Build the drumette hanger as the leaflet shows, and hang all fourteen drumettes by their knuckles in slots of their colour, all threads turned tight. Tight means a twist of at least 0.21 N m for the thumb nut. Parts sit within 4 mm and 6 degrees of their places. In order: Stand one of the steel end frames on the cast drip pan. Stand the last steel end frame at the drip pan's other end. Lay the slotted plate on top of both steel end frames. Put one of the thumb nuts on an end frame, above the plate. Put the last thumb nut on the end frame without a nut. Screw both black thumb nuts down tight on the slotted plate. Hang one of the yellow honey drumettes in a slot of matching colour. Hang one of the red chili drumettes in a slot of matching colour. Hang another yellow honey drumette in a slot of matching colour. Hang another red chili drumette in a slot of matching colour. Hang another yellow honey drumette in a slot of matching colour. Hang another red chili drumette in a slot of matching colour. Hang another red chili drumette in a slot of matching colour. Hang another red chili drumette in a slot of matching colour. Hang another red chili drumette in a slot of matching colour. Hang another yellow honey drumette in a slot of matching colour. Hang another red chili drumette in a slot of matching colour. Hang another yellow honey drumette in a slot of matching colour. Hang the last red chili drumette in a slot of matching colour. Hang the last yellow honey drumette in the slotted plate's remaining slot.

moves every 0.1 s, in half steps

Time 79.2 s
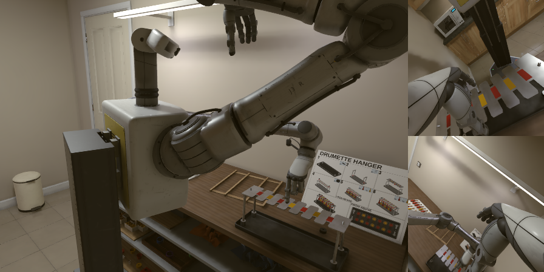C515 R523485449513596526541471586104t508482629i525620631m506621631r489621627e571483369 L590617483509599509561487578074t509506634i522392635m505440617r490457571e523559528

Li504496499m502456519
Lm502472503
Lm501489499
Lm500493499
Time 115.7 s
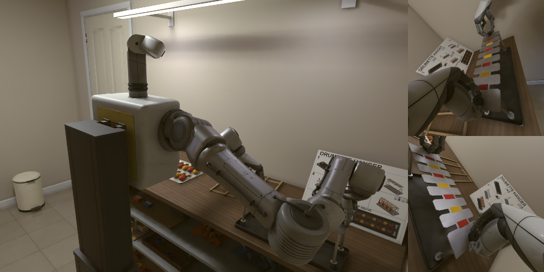C515 R623625450509600499519500598020t515531634i526568635m506567635r489547560e549580370 L553624511499600501402499522020t515469634i525433635m507432635r489456566e472573585

Rt497511497 L496498502498604500500t500490498r500500497
Rt497511497 L498498500498598500500t500490498r500499497
Rt496510497 L498498500498592500500t500489498r500499497
Rt496510497 L498498502498588500500t500489497r500499497
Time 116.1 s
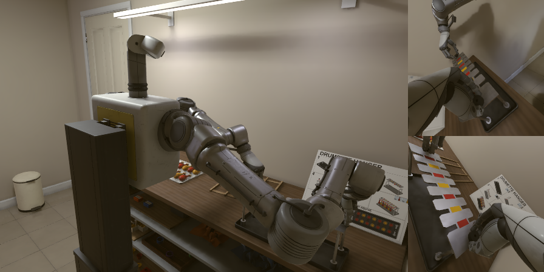C515 R623625450509600499519500598020t515531634i526568635m506567635r489547560e549580370 L553624511500600501439499579020t515469634i525433635m507432635r489455563e474555589

Rt496510497 L500498502500586500500t500489497e533492467
Rt496510497 L498498500500590500500t500490497r500499498
Rt496510497 L496498498498600502500t500490498
Rt496510497 L496498498498608502500t500495499i500503499m500502499
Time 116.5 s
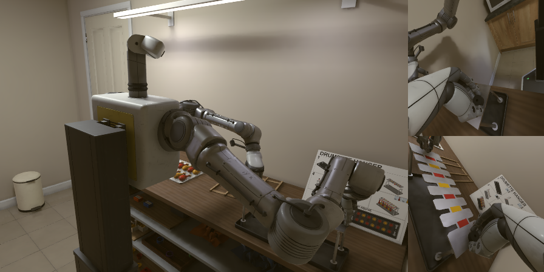C515 R623625450509600498519500598020t515531634i526568635m506567635r489547560e549580370 L553624511501600501500499600020t515469634i525432635m507432635r489454560e480557581

Rt496510498 L496498498498610502500t500500501i500501500m500501500r500501501
Rt496510498 L496498496500586502500t500501500i500499500m500499500e560490408
Rt496510498 L496498498502546502500
Rt496510497 Lt500501500i500499500m500499500e518478474
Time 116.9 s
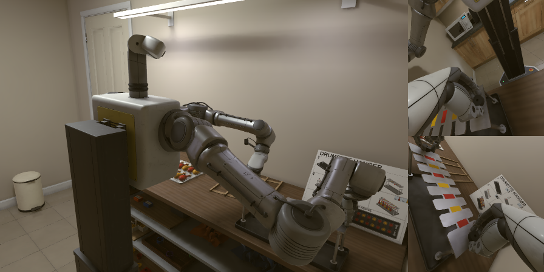C515 R623625450509600499519499598020t515531634i526568635m506567635r489547560e549580370 L553624511500600500548500588023t515470634i526430635m507431635r489455561e490557566

Rt496510497 Lt500501500i500499500m500498500
R496498500500522500500t496510497 L496496502500476500500t499505500i500495500m500495500
R498500500498560500500t496510497e480528496 L498498498500432500500t499504500i500494500m500494500r500501505
R496500500498590500500t496511498m501496499 L496498498500398500500r500501506e448476585
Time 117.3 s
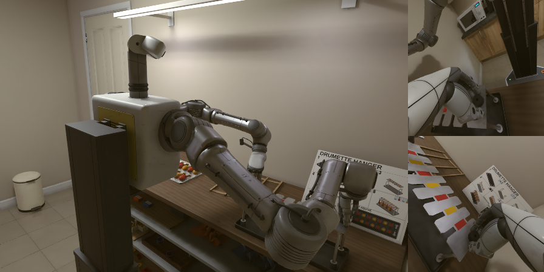C515 R623625450508600496537500593020t515531634i526568635m506567635r489547560e547582369 L553624511500600501529499596031t515474634i526426635m507426635r489456562e487555571

R494498503500600498500t496510498e478568520 L494498503500386498500r500501506
R496498502502592498500t496510498 L496496500498398498500r500500505e465420553
R498500500502574498500t496510497 L496496496498420496500r500500504
R500500498500558498500t496511497 L498498496498436496500
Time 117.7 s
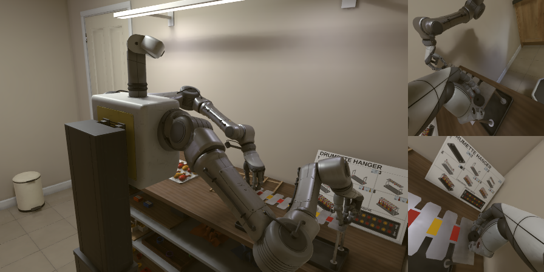C515 R623624450505600493585500553021t515531634i526568635m508568635r489547560e543594374 L553624511499600502460498591034t514475634i526424635m507424635r489457570e480540583

R500500500498552500500t496511497 L496498496498442498500e496450500
R498498502498556500500t498505499i500497499m500498499 L492498497498440500500e478528526
R496498502498564500500t500499500i500499500m500499500e519522528 L492500497498430498500e469596539
R496498504498570498500i500501500m500501500e526536564 L496500500500420498500
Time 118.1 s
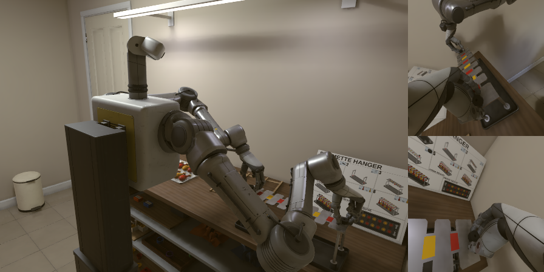C515 R623624450501600491600500510023t515530634i526569635m508568636r489547560e547600381 L553624511499600501419499559035t514475634i526424635m507424635r489456571e476542587

R498498502498554498500t500499500 L498496500500408496500
R498500500500526500500i500502500m500501500 L498500496500396496500t500498500i500501500
Rt500499500i500502500m500502500 L499498494502388496500t501495500i500504500m500503500e526576455
Rt499495500i500505500m500505500 L497496494502388498500t501494500i500505500m500504500
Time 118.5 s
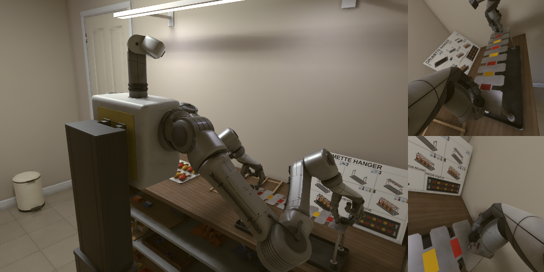C515 R623625450499600491600500492026t515529634i526571635m508570636r489547560e549604388 L553624511500600499401500489030t515472634i526426635m507426635r489456571e477561584

R496496498i500505500m500507500r500498505 L496496496502418500500t501494500i500505500m500504500
R496492502t500497500m499505500 L496498500502462500500t500500499i500505500m500504500
Ri500502500r500499506 Lt500501500m500504501
R496494504500498500500r500499506 Lt500495499i500501500m500501500
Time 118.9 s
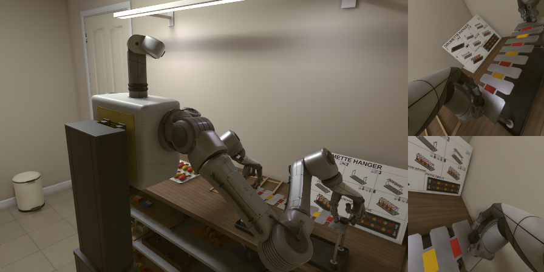C515 R623624450499600491600500492035t514525634i526575635m507576636r489545566e550604388 L553624511500600500407500463024t515471634i526432636m507431636r489456571e481566578

R496498498506466501500r500499505 L496500500502532500500t501490498i499502499m500501499r500500498
R495500494516422505500i500501500r500499504 L498500498502574500500t501487497i499503499m500502498r500500497e472468545
R495498492516394505500r500499502 L496498498500602500500t501489497i499504498r500500497
R495494494512384501500 L496498500500610502500t500490497i499505498r500500497e470432549
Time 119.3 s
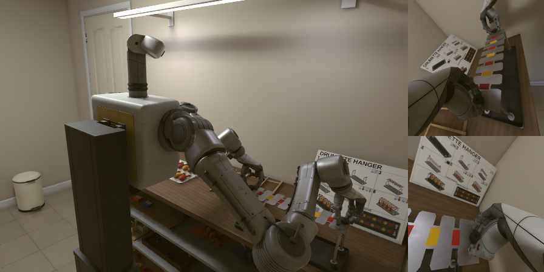C515 R622624450499600498589502546035t514525634i526576635m507576636r489544571e544598377 L553624511500600501401499515020t516466634i525430635m507431634r489456568e476560585

R498494500506390499500e508426453 L496498502498608502500t500492498i499507498m500502499r500500497
R500494500504398500500 L498498500498598500500t500492498i499508498m500503499r500500497
R500494500504408500500e536442497 L496498498496588500500t500491498r500500497
R498494498504422500500 L498496500498574500500t500491498r500499497e536386455
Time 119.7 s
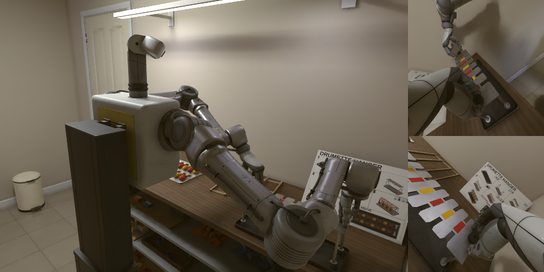C515 R623624450500600499544501590035t514525634i526576635m507576636r489543571e547584371 L553624511500600501428499569019t516467634i525430635m507432634r489456565e477540586

R496496498502432500500 L500496500498562500500t500491498i500506499r500499497e525466470
R496496498500436500500 L498496498500558500500t500490498e506558497
R496496500500428502500 L494498499500568502500t500490497i499507498r500499498e502618500
R496496502500410502500 L494498503500588502500t500490497i499507498m500503499
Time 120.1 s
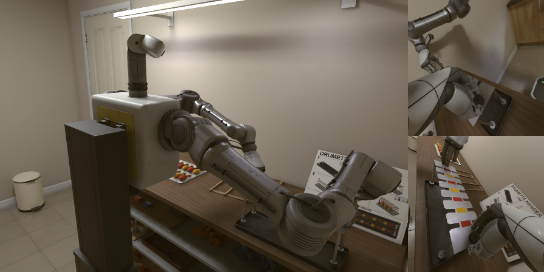C515 R622624450500600500489500599035t514525634i526576635m507576636r489543571e555579375 L553624511500600501472499596019t516467634i526431635m507432634r489455561e479545584

R498496502500392500500t501504500i500497500m500496500 L494498501498606502500t500494499i499504499m500502500
R498496498500384500500t501506500i500496500m500494500 L496496496498612502500t500499500i500501500m500501500r500501501
R498496496500404502500i500496500 L496496496500594502500t500501500i500499500m500499500
R496494498500448502500t501505500i500496500m500495500e537490549 L494498499502552502500t500501500
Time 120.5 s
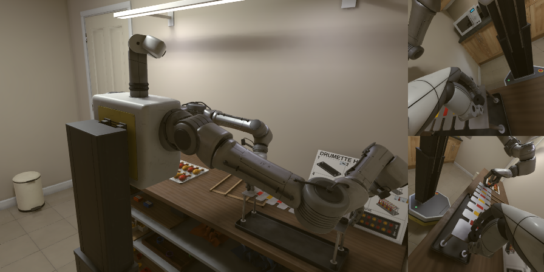C515 R623624450500600501427499568025t515530634i526572635m507571636r489543571e568576390 L554624510501600499540500592022t515468634i526429635m507432634r489456562e488557570

R494494501498482502500t501504500i500496500 L492498501t500501500i500499500m500498500
R492494499498498500500t500501500i499500500m500499499 Lt500501500i500499500m500498500
R494496499498522500500t500504498i499499499m500497498r500500499 L494496501502480500500t499504500i500496500m500495500e497492508
R496498498498566498500t501509497i499497499m500495497r500500497 L498498500502438500500t499506499i500495500m500495500r500501504
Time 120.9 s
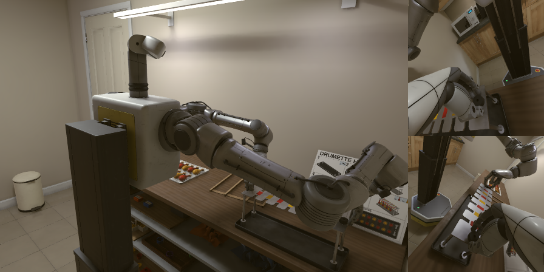C515 R623624450499600500432500574022t515532634i525571635m507569635r489543571e569575391 L553624511500600501533499594028t515471634i526427635m507428634r489456562e488557569

R496498498500600498500t501510497m500495498 L498498500500404500500t499505500m500496501r500501506e453474577
R494496497500612498500t500509498i499495499r500500497 L494498503500392498500m500498501r500501506
R494496497502606500500t500509498r500500497 L492498501500398498500r500500505e465426553
R496496498502590500500t500509498i499494499m500496499r500500497 L494498501498414496500m500499500e484414524
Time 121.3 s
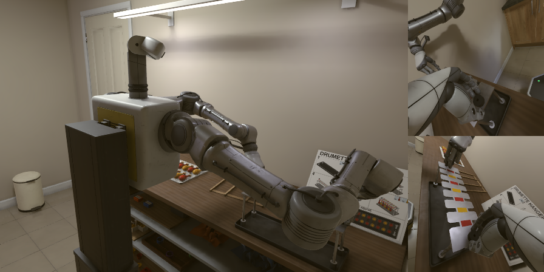C515 R622624450499600499500501600020t516533634i525571635m507568635r489543567e557575375 L553624511499600502462498593035t514475634i526424635m507425635r489457569e480546583

R500498498502578498500t500509498r500500497 L498498500498428496500t500499500r500500502
R500498500500572498500t500509498r500501497 L496498498498434498500e484492520
R496498500500578498500t500510498m500495499r500501497e466518477 L492500497498428500500r500500501
R494498503500588498500t500510497m500496499r500501497 L494500501498418498500
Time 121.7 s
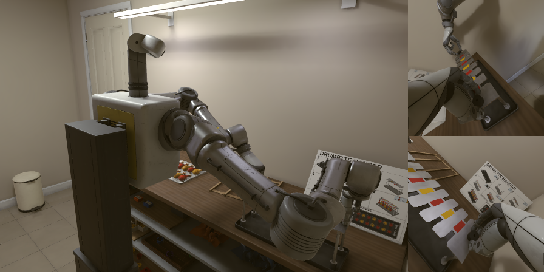C515 R623624450499600499552501585019t516533634i525570635m507567635r489544563e549575368 L553624511498600501422498563035t514475634i526424635m507424635r489457571e476542587

R494498503502598498500t500510497i499494498e472564503 L496500500500408496500
R498498500500606498500t500511497r500501498 L500496498502398496500
R500498500500614498500t500506498i500497499m500498499r500501500e503584550 L500498496502390496500t501496500i500503500m500503500
R500498500500618498500t500501500i500500501m500499500r500500501 L500498498502388496500t501494500i500505500m500505500
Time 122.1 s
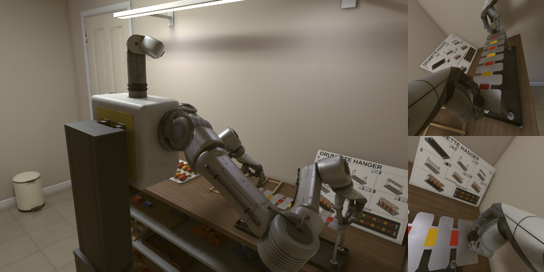C515 R622624450499600500593501536020t516532634i525570635m507567635r489545561e545589372 L553624511499600500400499505033t515474634i526424635m507424635r489457571e476562585

R498496502500598496500t500499500i500501500m500501500 L498498498502408498500i500505500
R496496504498554498500i500502500 L498498500502450498500t501495500i500505500m500505500
Rm500502500 Lt500499500i500501500m500501500
Rt500500499i500502500m500502500 L496496500502498500500t500495498i499502499m500501499r500500499
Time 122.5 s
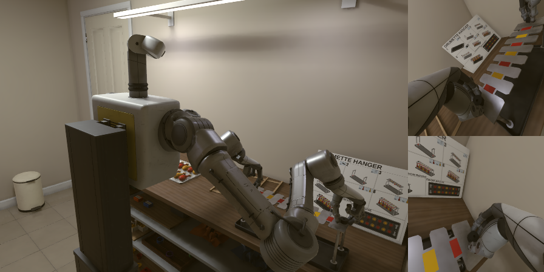C515 R623624450499600500600501492024t515530634i526572635m507568635r489545562e549597380 L553624511500600500407500464023t515469635i526430636m507430635r489457571e480568578

Rt499497500i500505500m500505500 Lt501491498i499503499m500502499r500500497
Rt499495500i500505500m500507500r500499504 Lt501491498
Rt499494500i500503500m500506500r500499506 Lt500492498i500505499m500503499r500500497
Rt500497500r500499506 Lt500494498r500500497
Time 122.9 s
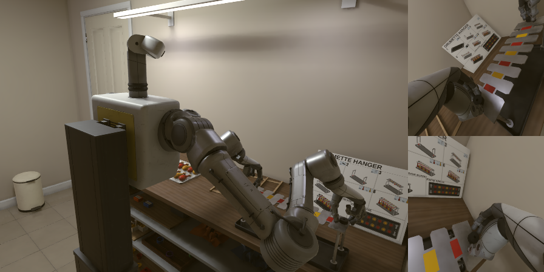C515 R623624450499600500600501492035t514524634i526576635m507575635r489544567e549597381 L553624511500600500407500464020t516467634i526430635m507431634r489457568e480568577

R498500500r500500505 Lt500494498r500500497
Rt500501500r500500503 Lt500493498i499504499m500502500r500500497
Rr500500502 Lt500493498r500499497
hold
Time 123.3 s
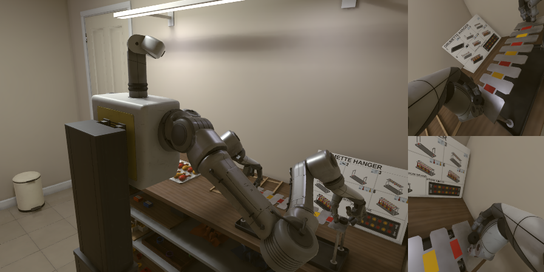C515 R623624450499600500600501492035t514525634i526576635m507576635r489544571e549597381 L553624511500600500407500464020t516468634i525430635m507432635r489456564e480568577

hold
R496498500500454500500 L498498500500544500500t500493498r500499498e484480528
R496498500500408500500 L498498500500588500500t500493498
R496496498502384500500 L494498503500610500500t500492498e463444560
